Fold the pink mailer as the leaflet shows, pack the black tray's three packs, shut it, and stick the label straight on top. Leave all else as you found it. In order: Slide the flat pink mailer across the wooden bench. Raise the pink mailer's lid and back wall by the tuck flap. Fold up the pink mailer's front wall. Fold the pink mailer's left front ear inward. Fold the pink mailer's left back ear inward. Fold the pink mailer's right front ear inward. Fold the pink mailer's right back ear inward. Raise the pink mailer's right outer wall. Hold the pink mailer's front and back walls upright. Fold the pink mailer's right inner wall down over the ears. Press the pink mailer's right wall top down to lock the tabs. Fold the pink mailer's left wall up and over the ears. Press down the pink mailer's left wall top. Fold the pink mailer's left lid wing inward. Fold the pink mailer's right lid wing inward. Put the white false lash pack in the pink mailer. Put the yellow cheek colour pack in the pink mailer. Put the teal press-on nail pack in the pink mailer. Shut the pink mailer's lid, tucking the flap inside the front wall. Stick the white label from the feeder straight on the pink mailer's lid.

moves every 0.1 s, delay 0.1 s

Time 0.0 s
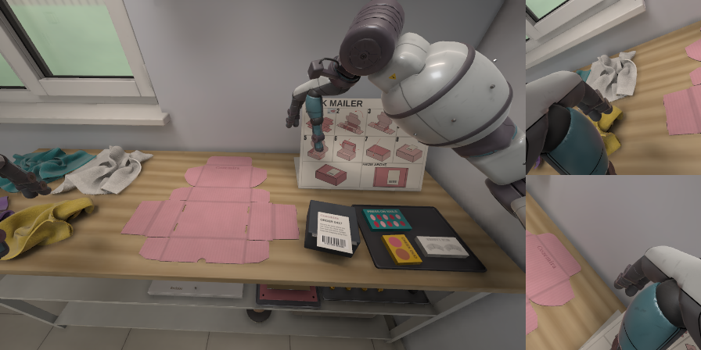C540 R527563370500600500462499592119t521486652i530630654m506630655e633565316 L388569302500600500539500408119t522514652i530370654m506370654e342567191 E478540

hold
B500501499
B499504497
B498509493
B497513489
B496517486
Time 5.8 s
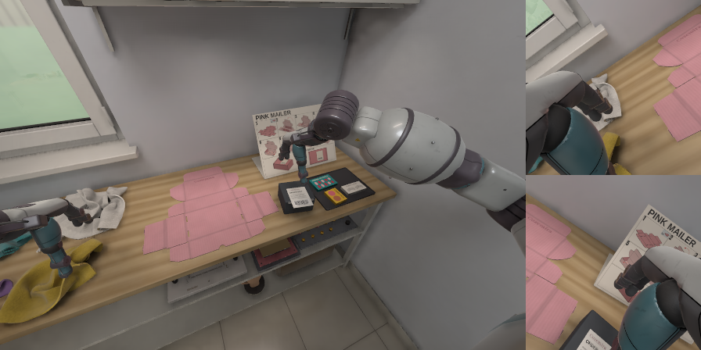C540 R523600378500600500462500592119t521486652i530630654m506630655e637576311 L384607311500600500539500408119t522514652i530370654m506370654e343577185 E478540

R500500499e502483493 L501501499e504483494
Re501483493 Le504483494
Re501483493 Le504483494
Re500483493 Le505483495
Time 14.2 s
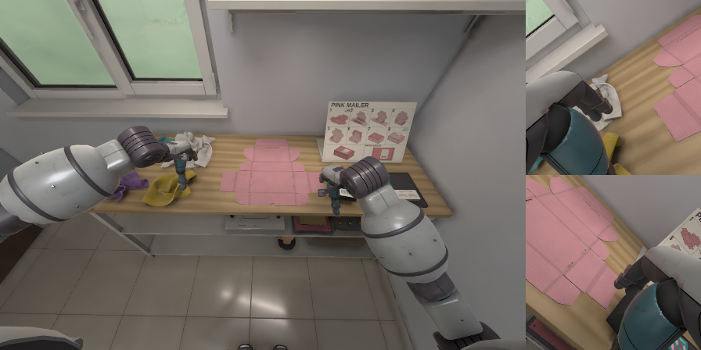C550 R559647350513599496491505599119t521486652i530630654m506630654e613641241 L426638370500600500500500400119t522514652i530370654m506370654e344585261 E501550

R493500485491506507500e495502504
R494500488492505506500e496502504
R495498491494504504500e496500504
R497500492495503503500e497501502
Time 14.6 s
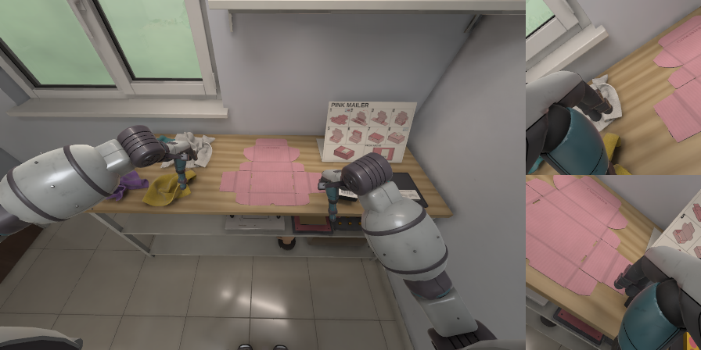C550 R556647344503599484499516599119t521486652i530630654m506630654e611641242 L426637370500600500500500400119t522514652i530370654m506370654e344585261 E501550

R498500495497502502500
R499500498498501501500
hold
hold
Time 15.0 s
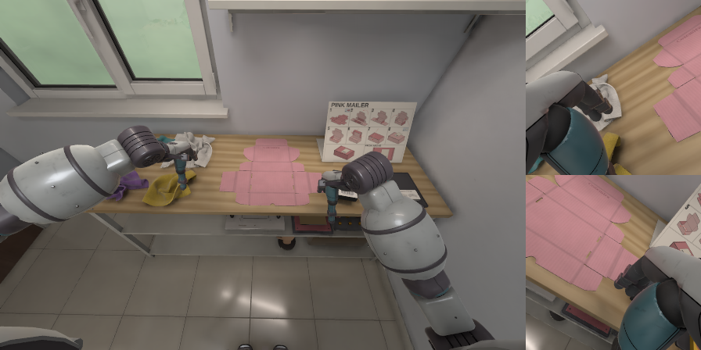C550 R555647342500598479501521598119t521486652i530630654m506630654e610642242 L426638370500600500500500400119t522514652i530370654m506370654e344585261 E501550

R500500500
hold
Lm500501500
Li498500500m500515501
Li495500500m500553484
Li493500499m502569455
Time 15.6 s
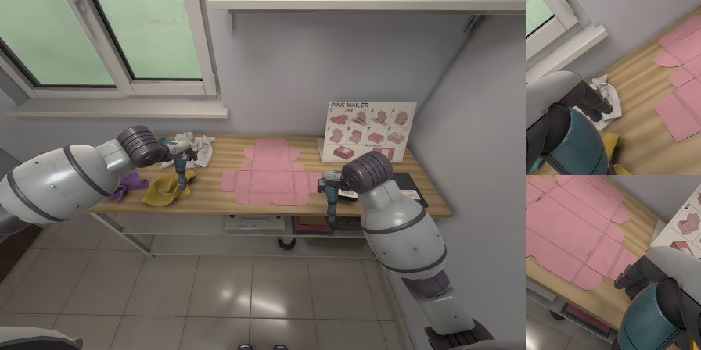C550 R555647342500598479501521598119t521486652i530630654m506630654e610642242 L426638370500600500500500400119t522514652i529370654m506374655e344585261 E501550

Li494500499m503553446
Lm502522461
Lm501505484
Lm500501492
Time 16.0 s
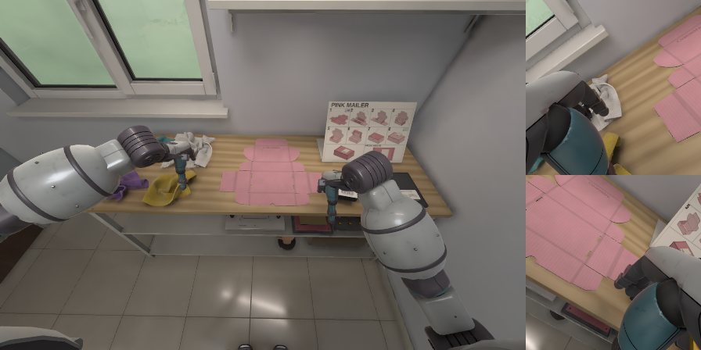C550 R555647342500598479501521598119t521486652i530630654m506630654e610642242 L426638370500600500500500400085t522514652i522371653m508445602e344585261 E501550

Lm500500495
hold
hold
hold
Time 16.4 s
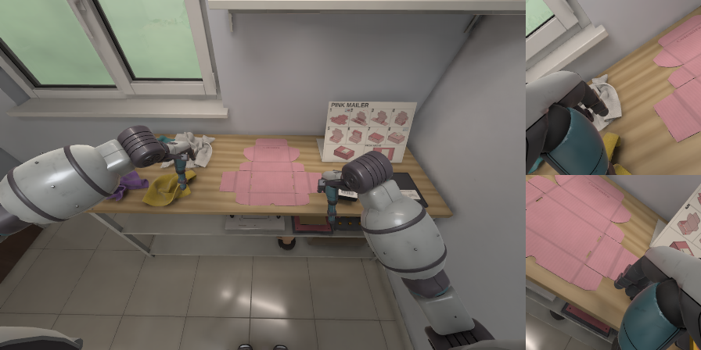C550 R555647342500598479501521598119t521486652i530630654m506630654e610642242 L426638370500600500500500400085t522514652i522371653m508446593e344585261 E501550

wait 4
R500501522t500502501i500498501m500497500 L514506513498500500500t500497501i500510502
R500502544501499500500t500506501i500494501m500494500 L527512526496500500500t500494501i500513502
R501503556t500509501i500491501m500491500 L536517534495500500500t500491501i500514501
R501504557501500500500t500510501i500490500m500490500 L535517535495500500500t500490500i500511500
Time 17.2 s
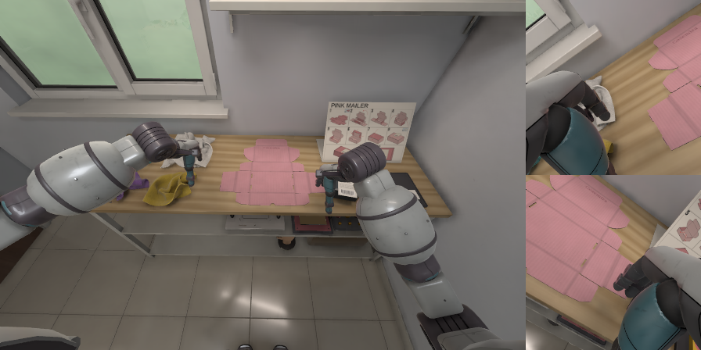C550 R555647353500598480500520598114t522491653i530625655m506626654e608641250 L433641377500600497500497400075t522509653i522382654m508446593e349590268 E501550

R500502555t500510500i500491500m500489500 L535515532496500500500t500490500i500511500
R500501553502500500500t500510500i500490500m500489500 L534513531497500500500t500490500i500511497
R500501553503500500500t500502500i500499500m500499500 L534514531497500501500t499490500i500511491e538511536
R501504554t500513501i500491501m500496500 L534517532496500501500t500490500i502510486
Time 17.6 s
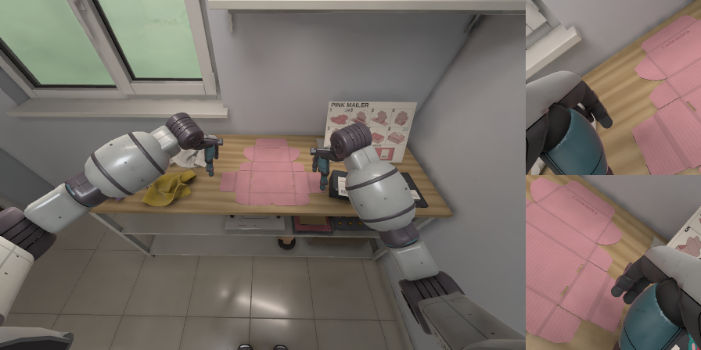C550 R555648376500598480500520598088t522503653i530612655m506612654e602638266 L447647390501599490500490401054t522496653i522397653m508446593e365600284 E501550

R501509554t500503500i500499500 L532521532496500500500t500490495
R502516551502500501500t500502500i500498500m500495500 L529528530497500500500t502489487i502503492
R502527541t500500499m500498500 L521537525498500500500t502490483i501502494
R504538530503500500500t500513500i500492500m500495500 L512544520499500500500t501491489i500503496m500500499
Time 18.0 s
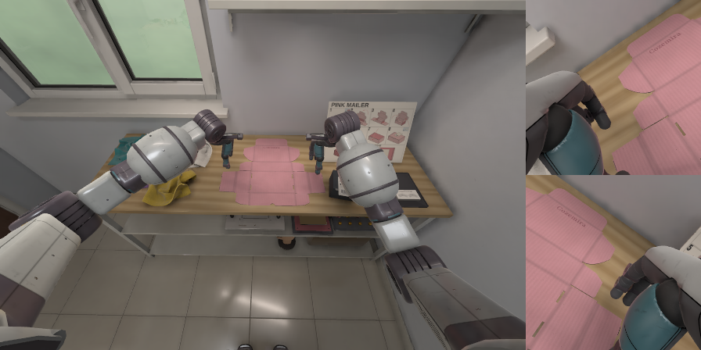C550 R555653397500598480500520598081t522508654i530610655m506609654e596633280 L460657402500599483500483401035t523482645i524406638m508446593e382603297 E501550

R505547519t499500500i500499500m500499500 L502550513t499494503i501508496m500500497
R505548510t500496500 L497549508t500500499i500500499m500500499e511513497
R503532503 L496532503t502501495i500498500m500500501
R502513500 L497512501t501501493
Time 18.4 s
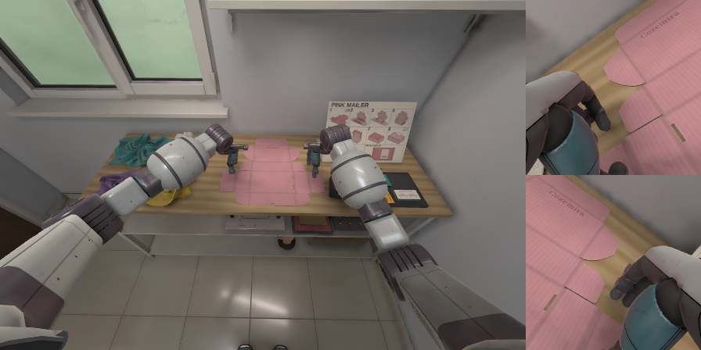C550 R557671404500598482500518598078t521509654i530608655m506608654e592634282 L461677408500598482500482402027t523476639i525410634m508446592e391609299 E501550

Lt500500496
hold
R500501500
hold
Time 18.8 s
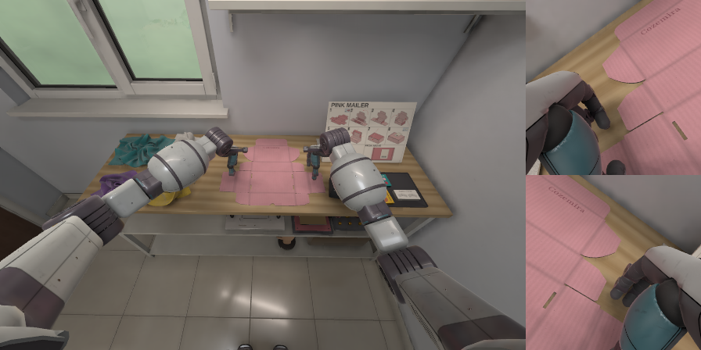C550 R557673405500599483500517599080t522508653i530608655m506608654e592634281 L461678408500598483500483402029t524476633i525408635m508446593e391610299 E501550

hold
R500500501
L500500500
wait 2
R502507500 L498508499
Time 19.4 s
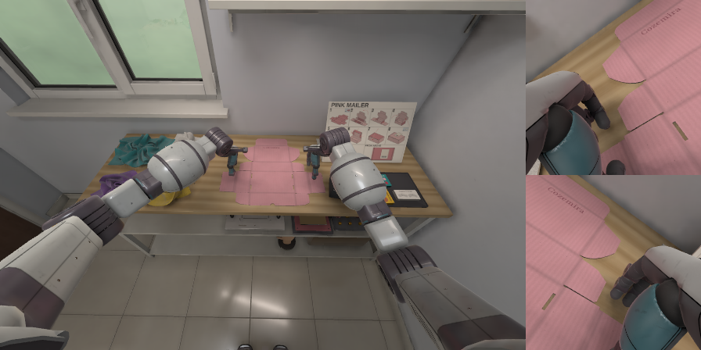C550 R557672405500599483500517599080t522508653i530608655m506608654e592634281 L461678408500599483500483401029t524476633i525408635m508446593e391610299 E501550

R504513500 L496516498
R503516499 L496520497
R501513500 L499515499
R500509500 L500509500
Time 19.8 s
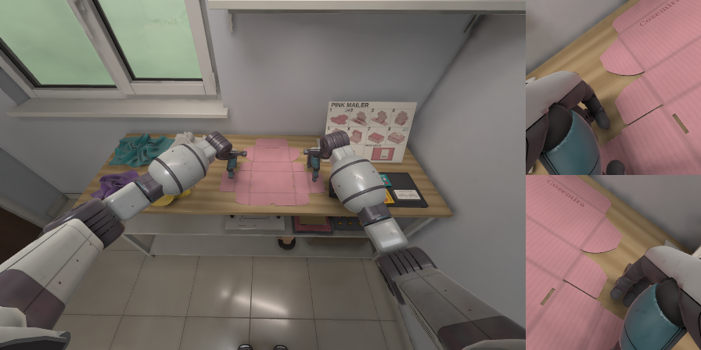C550 R558677405500598483500517598080t522508653i530608655m506608654e591635280 L460683407500598483500483402029t524476633i525408635m508446593e392612298 E501550

hold
hold
hold
hold
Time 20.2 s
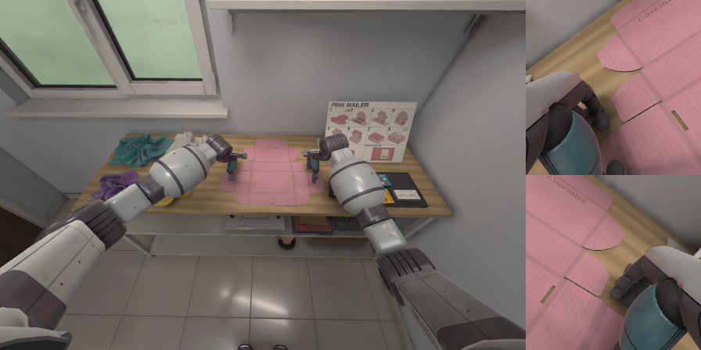C550 R558679405500599483500517599080t522508653i530608655m506608654e591635279 L460685407500598483500483402029t524476633i525408635m508446593e392613297 E501550

hold
hold
R500500499 L501500499
hold
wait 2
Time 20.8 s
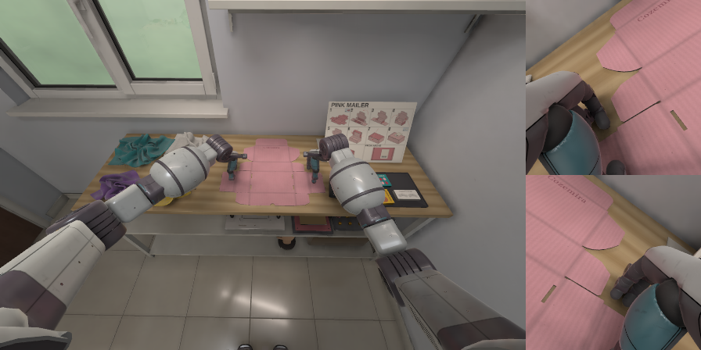C550 R558679405500599483500517599080t522508653i530608655m506608654e591636279 L460686407500598483500483402029t524476633i525408635m508446593e392613297 E501550

R500496500 L499496500
R500494500 L499494500
R500499500 L500499501
R500507499 L500507500
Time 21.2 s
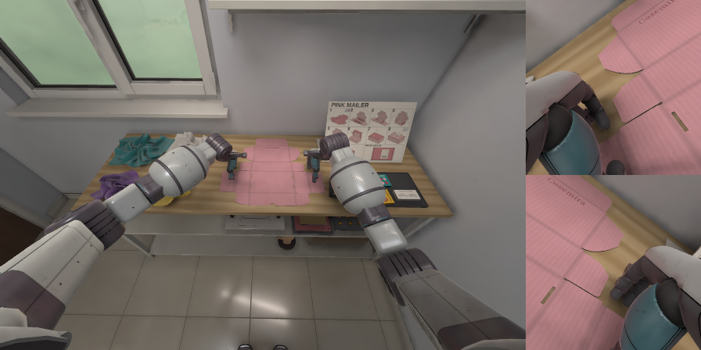C550 R558677405500599483500517599080t522508653i530608655m506608654e591635279 L460684407500599483500483401029t524476633i525408635m508446593e392612297 E501550

R500508500 L500508499
hold
Ri500500499
Ri500501499
R500501499 L501501500
R498501497i500501500 L503501498i499499501
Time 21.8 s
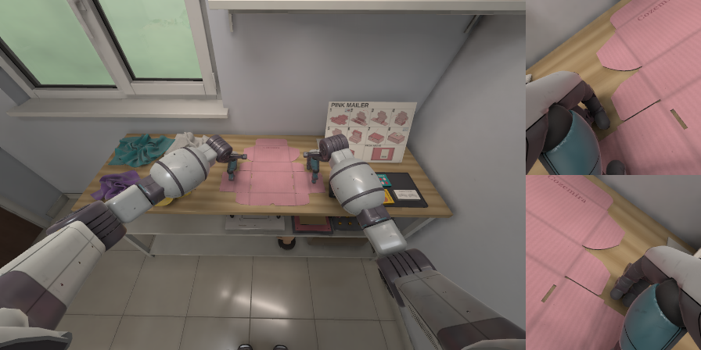C550 R558679405500599483500517599079t522508653i530608654m506608654e591636279 L460686407500599483500483401029t524476633i525408634m508446593e392613297 E501550

R496501496 L505500495
R494501495 L506501494
R492501493 L505501493
R489500486 L498501486
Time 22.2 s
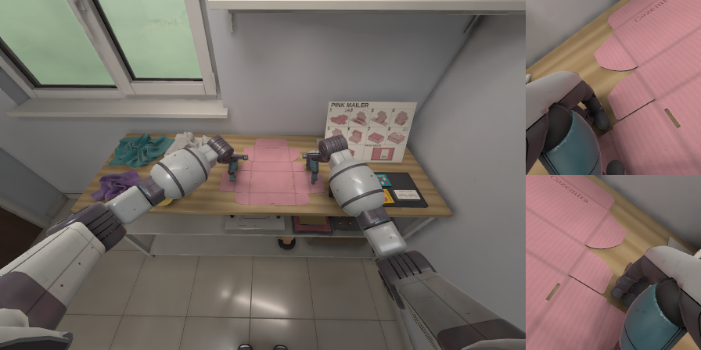C550 R557680403500599483500517599080t522508653i530609654m506608654e591636278 L461686406500599483500483401029t524476633i524407635m508446593e392614297 E501550

R487500479 L490501478
R486500474 L485501474e477498483
R485500473i501498501 L485501473
R485500474 L485501474
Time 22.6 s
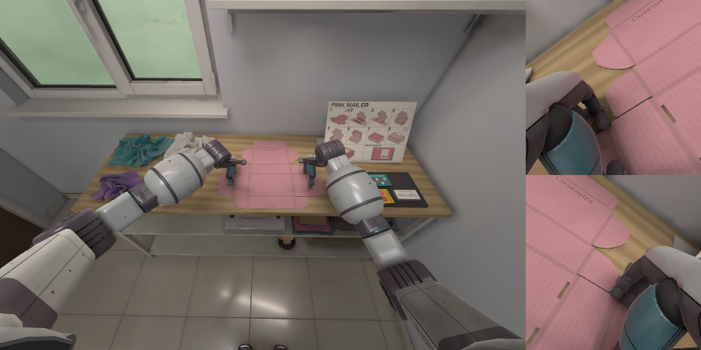C550 R552680396500599484500516599080t522508653i530609654m506608654e591640272 L459686398500599483500483401029t524476633i524407635m508446593e386614291 E501550

R486501475 L486502474
R486501475i500499500 L485501475
R486501474 L485501475
R486501474 L485501474
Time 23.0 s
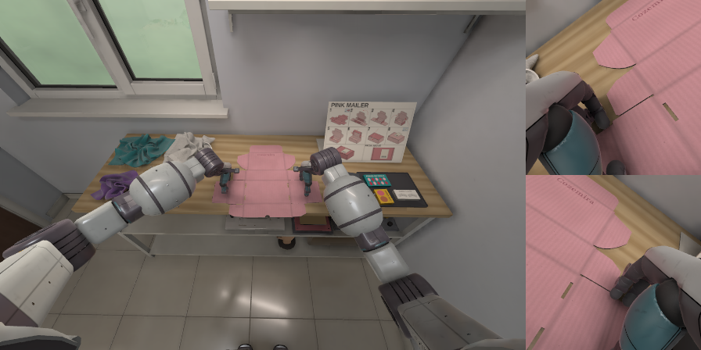C550 R546680385500599484500516599080t522508653i530608655m506609655e591643264 L453686387500599484500484401029t524476633i524407635m508446593e377614283 E501550

R486501475 L485501474
R486501475e502505485 L485501475e480493483
R487501475 L487501476e481492485
R492501479 L491501479
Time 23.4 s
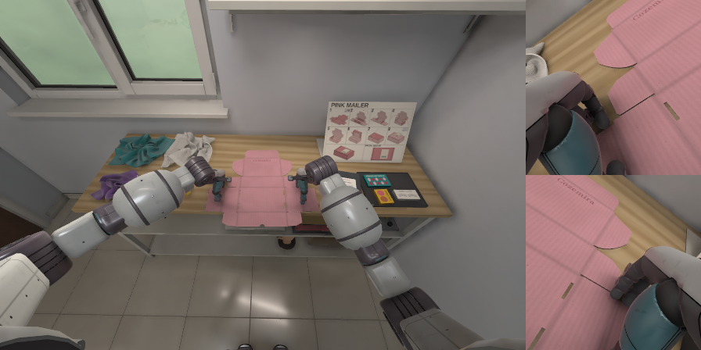C550 R541680375500599484500516599080t522508653i530608655m506609655e592646257 L447686377500599484500484401029t524476633i524407635m508446593e369612275 E501550

R497500484499500501500 L495500484i500501500
R505493492501500505500 L494490496
R512486498505501510500 L492480507
R514485496508502514500 L494477511
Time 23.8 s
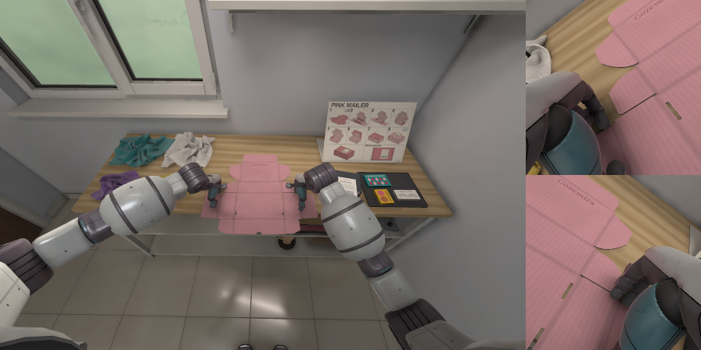C550 R539679367497599484500516599080t522508653i530608655m506608655e594648251 L444685370500599483500483401029t524476633i524408635m508446593e364610271 E501550

R511492489508502516500 L497482507
R509495487509502517500 L499485504
R508495487510503517500 L499483505
R508497487509503517500i500501500 L502484508499500500500
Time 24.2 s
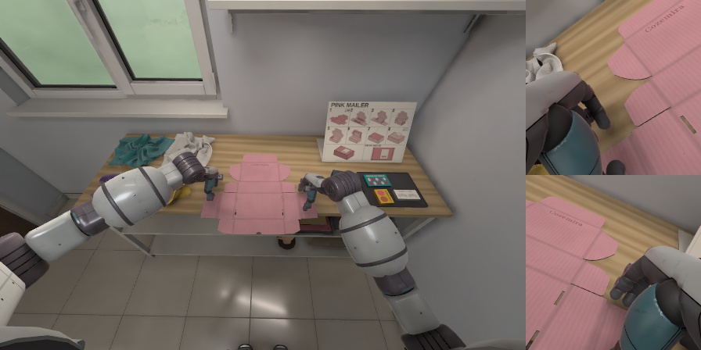C550 R543674365476597496500504600080t522508653i530608655m506608655e599649237 L442676374500599483500483401029t524476633i524408635m508446593e363607273 E501550

R508497488509502516500 L508485513
R507499492507502512500 L520489525498500500500
R504501495504501507500 L530493536e533505537
R502503499 L537497543498500501500e542505542
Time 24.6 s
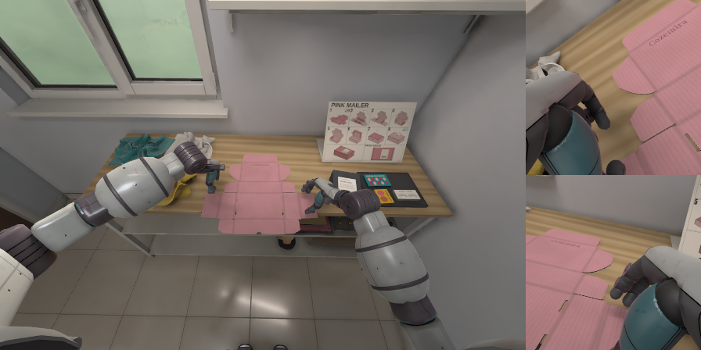C550 R545672361456589509504492600080t522508653i530608655m506608655e601649222 L446670380500598482500482402029t524476633i524408635m508446593e367606279 E501550

R500504501500500501500 L538499544497500501500e546504541
R499503500 L539498543e548502539
R500503499 L538498541498500500500e548499537
R500502499 L538498541498500500500e549496536
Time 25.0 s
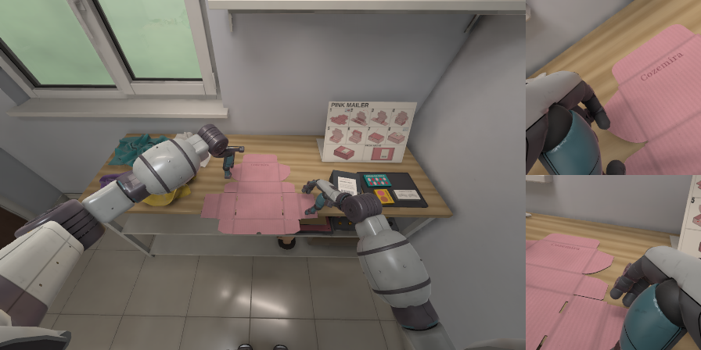C550 R545673360454588510504491600080t522508653i530608655m506608655e601649220 L461669397500597477500477403029t524476633i524408635m508446593e385608296 E501550

R500503500 L538498542498500500500
R500503500 L538499543
R501503500 L538499543499500500500
R500502500 L537501543499500501500
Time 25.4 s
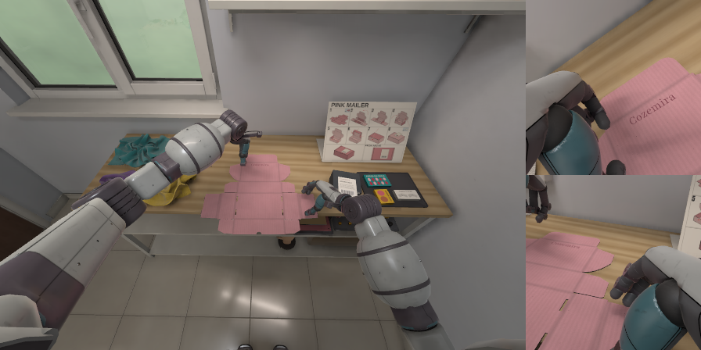C550 R545674360454588510504491600080t522508653i530608655m506608655e601649220 L477668415500596473500473404029t524476633i524408635m508446593e407605312 E501550

R500503500 L534506542499500501500
L525522536500500500500
L514534529
L505528516
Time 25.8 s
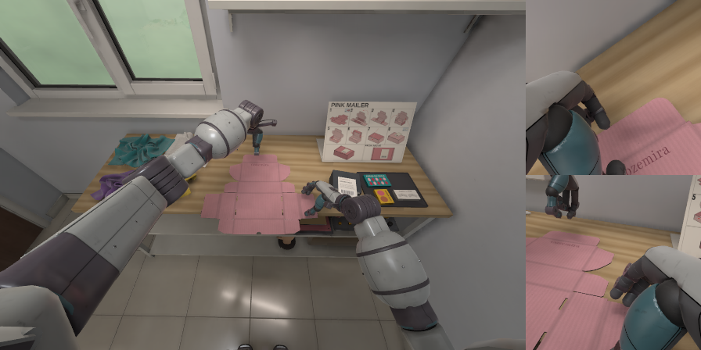C550 R545675360454588510504491600080t522508653i530608655m506608655e601649220 L490671432500595470499470405029t524476633i524408635m508446593e434597323 E501550

L501511506
hold
hold
hold
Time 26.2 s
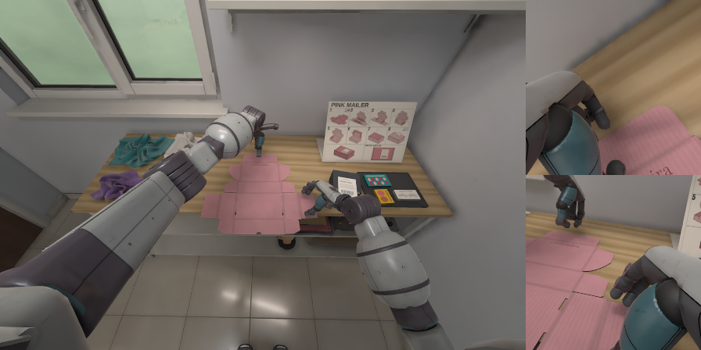C550 R546675360454588510504491600080t522508653i530608655m506608655e601649220 L492678436500596470500470404029t524476633i524408635m508446593e443596325 E501550

hold
R501501500
L500501500
hold
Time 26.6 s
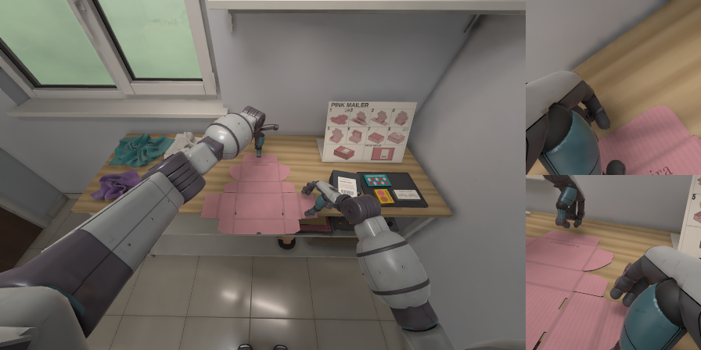C550 R546675360453588510504491600080t522508653i530608655m506608655e601649219 L492678436500596471500471404029t524476633i524408635m508446593e442597325 E501550

hold
hold
R503506501 L502501501
R507511503 L504502502500499500500
R509514503 L506502503
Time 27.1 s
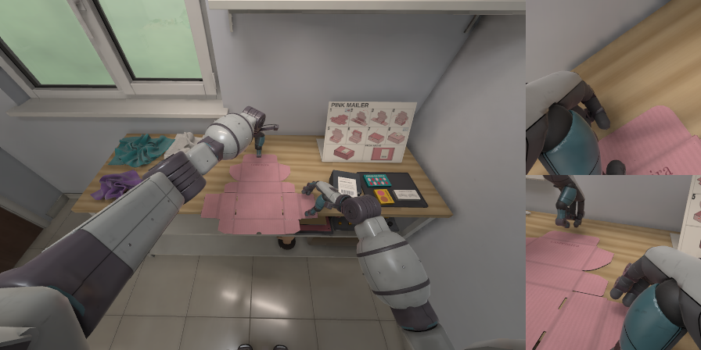C550 R546676361454588510504491600080t522508653i530608655m506608655e601649219 L492679436500596471500471404029t524476633i524408635m508446593e443596325 E501550

R508513503501499501500 L505501503
R504508500505499501500 L503502502
R501502498509500500500 L501504500
R500501496511500499500t498501500 L500506499
